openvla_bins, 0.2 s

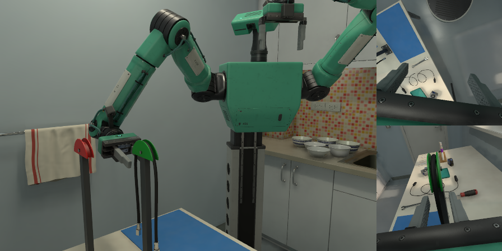R -139 94 727, 61 40 -68, -77 10 -63, 36. L 289 -247 854, 1 99 15, 100 -2 7, 110. Camera 499, 0 -99 -15

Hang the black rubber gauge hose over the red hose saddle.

128 128 127 128 128 128 83 128 128 128 128 128 128 255
